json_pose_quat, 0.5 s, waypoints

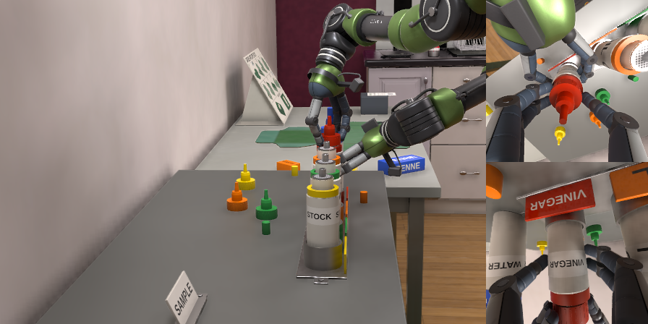R 434 -211 96, 83 -17 -53, 20 98 0, 49, tips 0 -34 145, 12 32 146, -12 33 146. L 443 -212 164, -2 -3 -100, 60 80 -4, 40, tips 0 28 146, 12 -30 147, -12 -29 147. Base. Camera 394 1327 483, 15 -96 -23, -99 -14 -3
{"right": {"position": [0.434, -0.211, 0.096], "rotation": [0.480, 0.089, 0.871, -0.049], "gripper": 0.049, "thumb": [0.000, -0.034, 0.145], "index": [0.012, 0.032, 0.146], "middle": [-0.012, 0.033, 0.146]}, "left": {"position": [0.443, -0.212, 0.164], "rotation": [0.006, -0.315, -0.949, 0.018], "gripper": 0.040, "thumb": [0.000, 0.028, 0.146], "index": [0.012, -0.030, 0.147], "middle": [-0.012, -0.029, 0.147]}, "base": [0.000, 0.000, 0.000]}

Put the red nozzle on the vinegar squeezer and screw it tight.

{"right": {"position": [0.435, -0.213, 0.096], "rotation": [0.485, -0.032, 0.874, 0.018], "gripper": 0.035, "thumb": [0.000, -0.022, 0.142], "index": [0.012, 0.022, 0.144], "middle": [-0.012, 0.021, 0.144]}, "left": {"position": [0.444, -0.213, 0.164], "rotation": [0.012, -0.751, -0.660, 0.012], "gripper": 0.023, "thumb": [0.000, 0.014, 0.141], "index": [0.012, -0.017, 0.144], "middle": [-0.012, -0.017, 0.143]}}
